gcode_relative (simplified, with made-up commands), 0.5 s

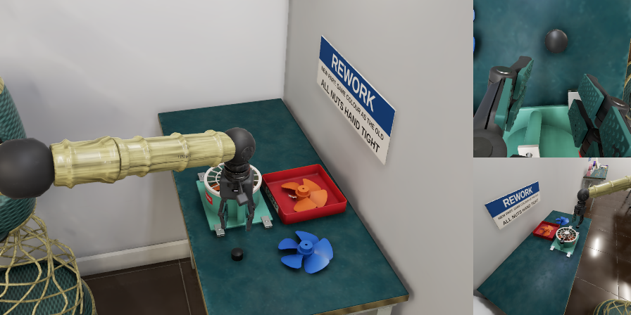R 687 -551 99, 0 0 -100, -89 47 0, 50. Camera 318 -1510 1025, 29 76 -58, 93 -36 0

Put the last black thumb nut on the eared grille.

G91 G1 X-9.6 Y-33.2 Z-38.0 A0.4 B0.1 C11.6 S50.4
